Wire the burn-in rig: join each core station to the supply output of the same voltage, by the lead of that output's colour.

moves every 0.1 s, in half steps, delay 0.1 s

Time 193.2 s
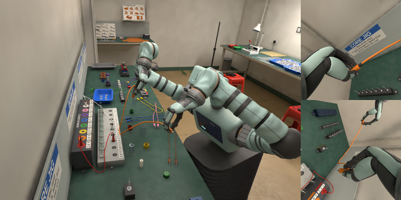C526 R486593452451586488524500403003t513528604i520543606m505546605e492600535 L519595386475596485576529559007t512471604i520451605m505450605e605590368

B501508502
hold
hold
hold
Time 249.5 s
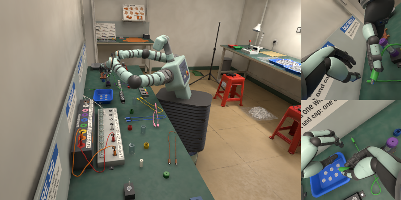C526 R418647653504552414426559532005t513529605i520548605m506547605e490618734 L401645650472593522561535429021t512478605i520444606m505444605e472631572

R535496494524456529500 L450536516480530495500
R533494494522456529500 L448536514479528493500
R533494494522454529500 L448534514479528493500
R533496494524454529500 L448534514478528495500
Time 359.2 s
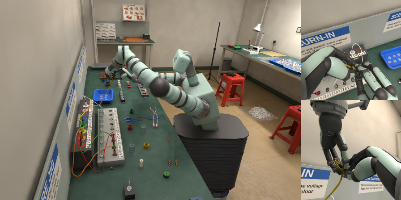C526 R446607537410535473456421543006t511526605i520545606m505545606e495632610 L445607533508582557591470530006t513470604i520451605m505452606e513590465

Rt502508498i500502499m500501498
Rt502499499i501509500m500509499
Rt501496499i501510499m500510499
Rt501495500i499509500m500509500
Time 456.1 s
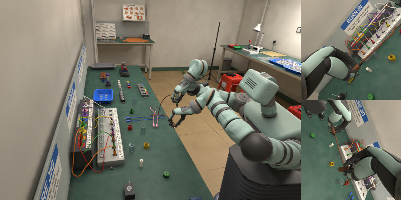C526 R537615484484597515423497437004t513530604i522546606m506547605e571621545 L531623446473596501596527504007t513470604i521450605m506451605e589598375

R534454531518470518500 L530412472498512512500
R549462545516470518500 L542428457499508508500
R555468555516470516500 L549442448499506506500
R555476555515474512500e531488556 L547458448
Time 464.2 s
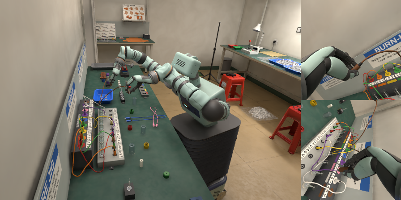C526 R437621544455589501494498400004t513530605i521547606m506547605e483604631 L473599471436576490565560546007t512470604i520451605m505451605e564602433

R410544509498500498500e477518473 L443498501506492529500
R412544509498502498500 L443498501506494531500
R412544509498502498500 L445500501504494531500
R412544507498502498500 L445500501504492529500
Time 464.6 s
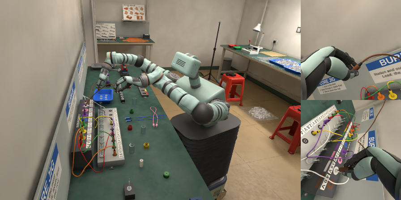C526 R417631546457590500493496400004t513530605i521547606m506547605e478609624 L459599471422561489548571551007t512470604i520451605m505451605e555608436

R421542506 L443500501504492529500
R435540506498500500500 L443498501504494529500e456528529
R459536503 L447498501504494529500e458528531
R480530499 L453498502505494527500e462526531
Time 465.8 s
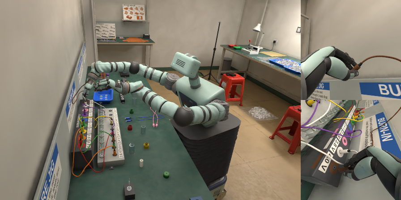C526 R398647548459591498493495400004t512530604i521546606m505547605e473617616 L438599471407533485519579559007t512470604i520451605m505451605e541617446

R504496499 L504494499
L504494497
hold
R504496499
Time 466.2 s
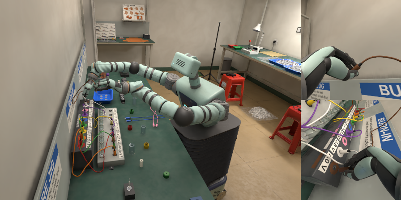C526 R398647548459591498493495400004t512530604i521546606m505547605e473617616 L438599471407533485519579559007t512470604i520451605m505451605e541616446

L504498501
R504496499498500500500
R504498499497500496500
R506500499495500491500
R508504497493500489500
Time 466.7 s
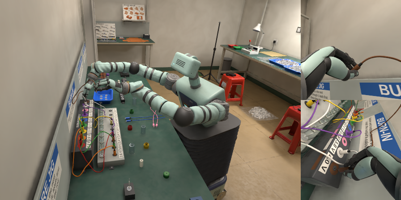C526 R398647547462592496493493401004t512530604i521546606m505547605e472618616 L438599471407533485519579559007t512470604i520451605m505451605e541617446

R508506497495500493500
R506506499498500498500
R504504501
Rt502513496m500495498
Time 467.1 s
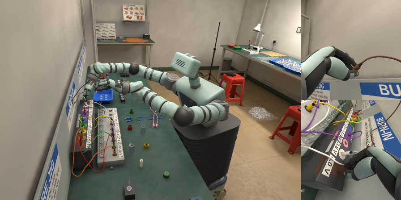C526 R399649547465594494492491401004t511530604i521546606m505547605e472619616 L438599471407533485519579559007t512470604i520451605m505451605e541616446

Rt502510497i498493497m500496498
R502500498
hold
Rt503512496i498492497m500495498
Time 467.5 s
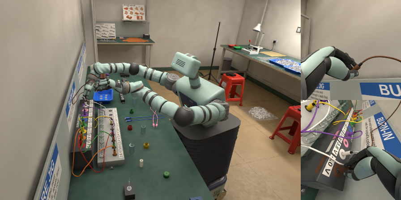C526 R399649547465594494492491401004t511530604i521546606m505547605e472619616 L438599471407533485519579559007t512470604i520451605m505451605e541617446

R502498498500500498500t503515495i498491497m500493497
R498500500501500490500t503516494i497490496
R498500498504500488500
R503502492512500502500e497490475
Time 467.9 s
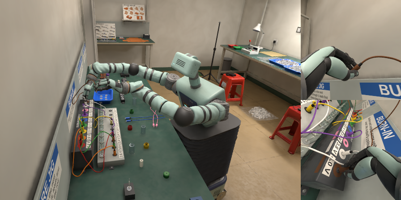C526 R399649547470595495492492401004t511530604i520546606m505547605e471619612 L438599471407533485519579559007t512470604i520451605m505451605e541617446

R509504493514500514500
R512504504497500522500
R511504509479500520500
R502504512473500503500
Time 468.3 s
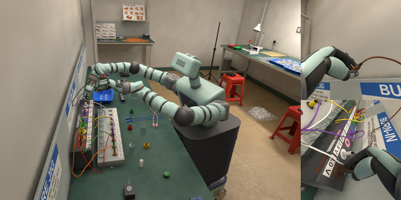C526 R400650547458591493493489401003t510530604i520546606m505547605e474618620 L438599471407533485519579559007t512470604i520451605m505451605e541617446

R495504509482498484500
R490504499505498474500
R493504489523498477500
R502504488527500497500
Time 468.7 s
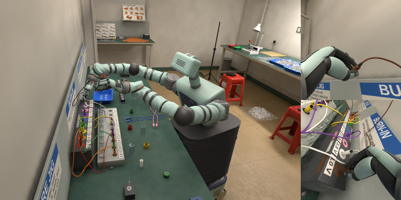C526 R398650547472596493492491401003t510530604i520546606m505547605e471619612 L438599471407533485519579559007t512470604i520451605m505451605e541617446

R507506493520500515500
R508504503500500514500
R505504509485500506500
R501504506488500500500
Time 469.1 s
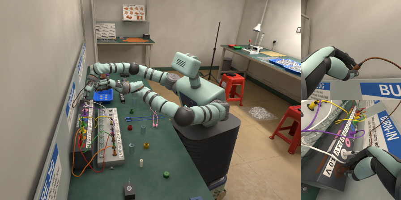C526 R399650547465593495492492401003t510530604i520546606m505547605e472619616 L438599471407533485519579559007t512470604i520451605m505451605e541617446

hold
hold
R498504500501500492500
R496504499504500486500t505517494m500492496
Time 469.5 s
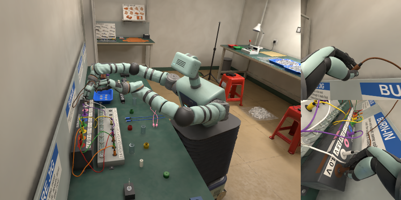C526 R399650547467594493492490401003t510530604i520546606m505547605e472619615 L438599471407533485519579559007t512470604i520451605m505451605e541617446

R501504496512500498500i498490496
R505506495519500510500
R508506501501500520500e507496525
R509508507481500524500
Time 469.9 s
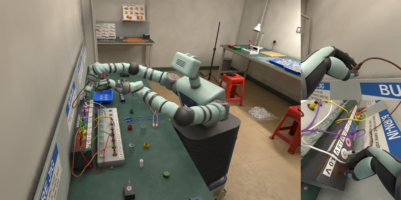C526 R399650546462593499492495400003t510530604i521545606m506547605e472618615 L438599471407533485519579559007t512470604i520451605m505451605e541617446

R505506511475500507500
R497504510480498485500
R490504501499498474500
R493504491519498474500
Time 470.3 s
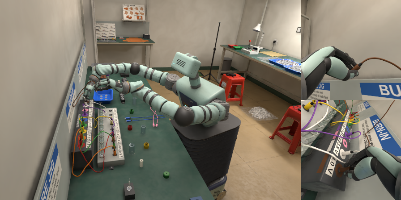C526 R399650548468594488492484402003t510530604i521545606m506547605e472620617 L438598471407533485519579559007t512470604i520451605m505451605e541617446

R502504488527500493500
R507506493522500515500
R510506501503500527500 Lt502484494i498509496
R509508507483500524500
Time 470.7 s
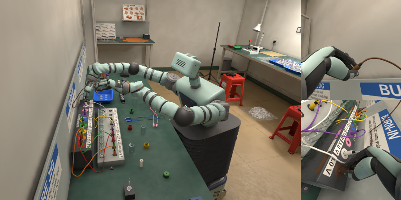C526 R399651547462593499492495400003t510530604i521545606m506547605e472618616 L438599471407533485519579559007t512470604i519451605m505451605e541617446

R505506511475500507500
R497504510479498487500
R496506501498498486500
R499506494515500494500
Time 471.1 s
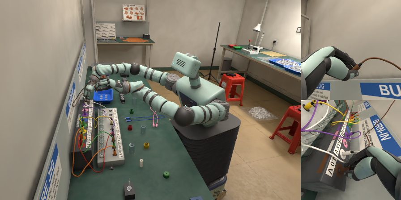C526 R399651548464593487492484402003t510530604i521545606m506547605e473621619 L438599471407533485519579559007t512471604i519451605m505451605e541617446

R501504494514500498500
hold
hold
R502506500502500500500
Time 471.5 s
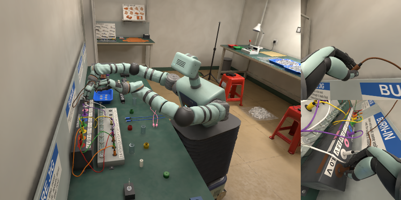C526 R399651547465593493492489401003t510530604i521545606m506547605e472619617 L438599471407533485519579559007t512471604i519451605m505451605e541617446

hold
R502504500
R502502500
R502498500
Rt504511496i498495498m499496498
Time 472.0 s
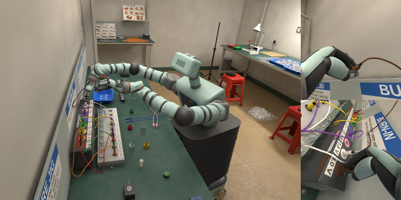C526 R399651547465593493492490401003t510530604i521545606m506547605e472619617 L438599471407533485519579559007t512471604i519451605m505451605e541617446

Rt503501499i499503499m500503499
Rt503494500i500508499m500507500
R504498499t503493501i500509500m500507501
Rt502493501i500508500m500506501e497496490
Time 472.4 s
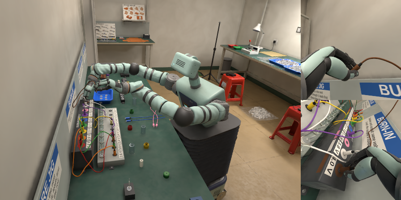C526 R399651547465594494492490401011t512527604i520551605m506552605e472619617 L438599471407533485519579559007t512471604i519451605m505451605e541617446

Rt500497500i499503500m500502500
hold
Ri500499500
hold
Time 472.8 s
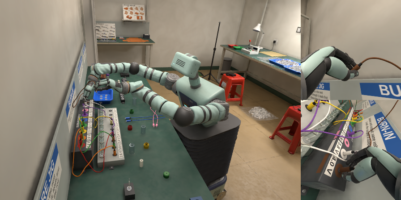C526 R399651547465593494492490401019t513523604i520555605m505555605e473618617 L438599471407533485519579559007t512471604i519451605m505451605e541616446

hold
hold
R502488500
R500482500
R500478498
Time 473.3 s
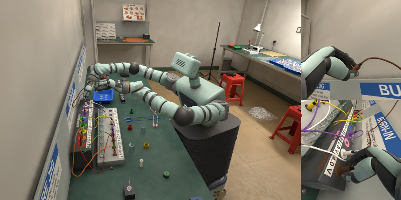C526 R399650547465593494492490401019t513523604i520555605m505555605e473618616 L438599471407533485519579559007t512471604i519451605m505451605e541616446

R500478498
hold
R502494500
Rt500502500i500498500m500498500
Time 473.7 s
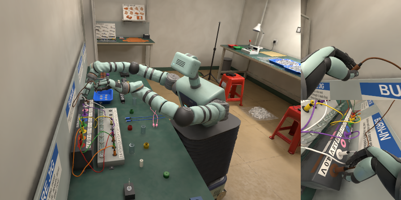C526 R398647547465593494492490401019t513523604i520555605m506555605e472617615 L438599471407533485519579559007t512471604i519451605m505451605e541616446

Rt500504500i500496500m500496500
Ri500496500m500496500
Rt500504500i500496500m500495500 Li499508497
Rt500504500i500496500m500495500
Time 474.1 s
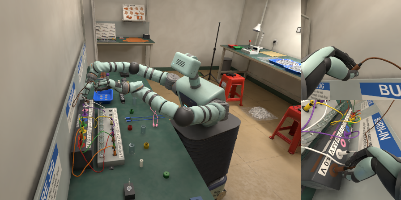C526 R398647547465593494492490401012t513527604i520551605m506552605e472617615 L438599471407533485519579559007t512471604i519451605m505451605e541616446

Ri500495500m500495500
Rt500504500i500495500m500495500
Rt500504500i500495500m500495500
Rt500504500i500498500m500495500
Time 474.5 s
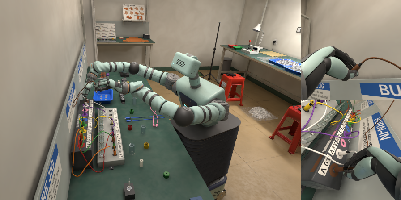C526 R398647547465593494492490401003t513531604i520546606m506545605e472617615 L438599471407533485519579559007t512471604i519451605m505451605e541616446

Rt500499500i499500500m500495500
Rm500495500
Rt500505499i499495499m499499499
Rt501510497i499493498m499498498
